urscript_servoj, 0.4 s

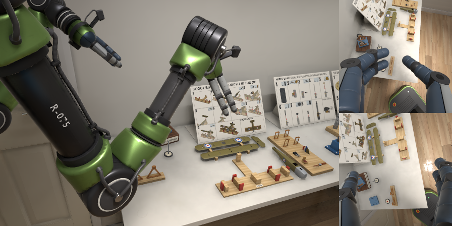R joints 24 10 129 32 -86 125, 564 -377 453, 45 -24 -86, -77 -60 -23, 126, tips 0 -75 146, 12 74 147, -12 74 147. L joints -21 17 130 56 -108 90, 496 -66 520, 53 -47 -71, -67 -75 0, 23, tips 0 21 145, 12 -19 146, -12 -19 146. Torso joints 817. Base. Camera -79 -518 728, 80 37 -47, 43 -90 2
servoj([0.4272, 0.1780, 2.2474, 0.5612, -1.5086, 2.1751]) # right
rq_move(0) # right
set_thumb([0.000, -0.075, 0.146]) # right
set_index([0.012, 0.074, 0.147]) # right
set_middle([-0.012, 0.074, 0.147]) # right
servoj([-0.3695, 0.3054, 2.2667, 0.9796, -1.8836, 1.5774]) # left
rq_move(209) # left
set_thumb([0.000, 0.021, 0.145]) # left
set_index([0.012, -0.019, 0.146]) # left
set_middle([-0.012, -0.019, 0.146]) # left
set_torso([0.817])
set_base([0.000, 0.000, 0.0000])

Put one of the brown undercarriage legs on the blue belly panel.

servoj([0.4318, 0.1764, 2.2503, 0.5652, -1.5102, 2.1735]) # right
servoj([-0.3743, 0.3046, 2.2706, 0.9759, -1.8835, 1.5802]) # left
rq_move(208) # left
set_index([0.012, -0.020, 0.146]) # left
set_middle([-0.012, -0.020, 0.146]) # left
set_base([0.026, 0.036, -0.0648])
